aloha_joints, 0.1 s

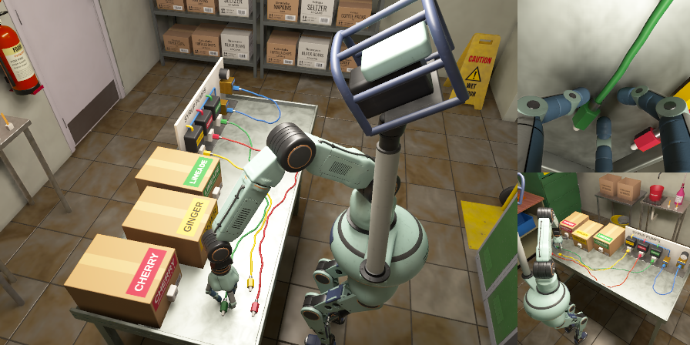R joints -47 42 97 2 37 -156, 309 411 19, -10 7 -99, -92 -38 7, 34, tips 0 -26 146, 22 13 147, -21 13 147. Torso joints 275. Base. Camera -22 929 1154, 28 -67 -69, -92 -39 0
[-0.827, 0.730, 1.693, 0.034, 0.644, -2.728, 0.24, 0.000, -0.026, 0.146, 0.022, 0.013, 0.147, -0.021, 0.013, 0.147, 0.275, 0.000, 0.000, 0.000]

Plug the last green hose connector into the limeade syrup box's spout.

[-0.827, 0.735, 1.693, 0.035, 0.638, -2.728, 0.25, 0.000, -0.026, 0.147, 0.022, 0.013, 0.147, -0.022, 0.013, 0.147, 0.275, 0.000, 0.000, 0.000]
